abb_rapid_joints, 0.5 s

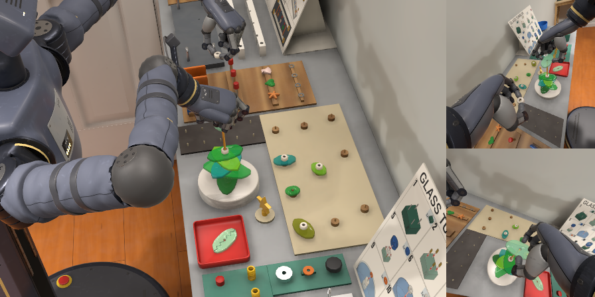R joints 121 28 -100 123 76 -74 110, 454 -3 1026, 2 26 -97, 100 -9 0, 19, tips 16 24 107, 17 70 107, 6 45 63, -10 43 56, -22 42 51. L joints 90 63 -66 110 111 -73 14, 460 179 1056, -23 -25 -94, -74 67 0, 4, tips 18 -33 106, 19 -60 108, 7 -44 67, -10 -41 60, -21 -41 54. Torso joints 604. Camera 459 -1107 2012, -1 72 -69, 99 -7 -8
T_ROB_R: MoveAbsJ [121.1,28.5,-100.2,123.5,75.9,-73.5,109.9], vmax, fine, tool0;
T_ROB_R: g_MoveTo 19.3;
T_ROB_R: Set_thumb [16.4,23.5,106.7];
T_ROB_R: Set_index [16.9,70.3,107.3];
T_ROB_R: Set_middle [6.3,45.3,63.1];
T_ROB_R: Set_ring [-10.1,43.2,56.1];
T_ROB_R: Set_little [-22.1,42.1,51.3];
T_ROB_L: MoveAbsJ [90.0,63.1,-65.8,110.3,111.0,-73.2,14.1], vmax, fine, tool0;
T_ROB_L: g_MoveTo 4.0;
T_ROB_L: Set_thumb [18.0,-32.5,106.1];
T_ROB_L: Set_index [18.6,-59.6,107.7];
T_ROB_L: Set_middle [6.8,-43.5,67.4];
T_ROB_L: Set_ring [-10.2,-40.9,60.4];
T_ROB_L: Set_little [-21.2,-40.7,54.2];
Set_torso [603.7];

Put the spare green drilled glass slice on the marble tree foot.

T_ROB_R: MoveAbsJ [120.1,28.3,-100.8,124.0,74.3,-73.3,110.9], vmax, fine, tool0;
T_ROB_R: g_MoveTo 3.8;
T_ROB_R: Set_thumb [16.8,32.3,103.6];
T_ROB_R: Set_index [18.0,62.2,104.2];
T_ROB_R: Set_middle [6.3,45.4,63.0];
T_ROB_R: Set_ring [-10.2,43.4,55.8];
T_ROB_R: Set_little [-21.7,42.1,51.4];
T_ROB_L: g_MoveTo 1.7;
T_ROB_L: Set_thumb [17.8,-33.4,105.3];
T_ROB_L: Set_index [18.3,-56.6,106.3];
T_ROB_L: Set_middle [6.8,-43.5,67.5];
T_ROB_L: Set_ring [-10.3,-41.3,60.0];
T_ROB_L: Set_little [-20.8,-40.9,53.6];
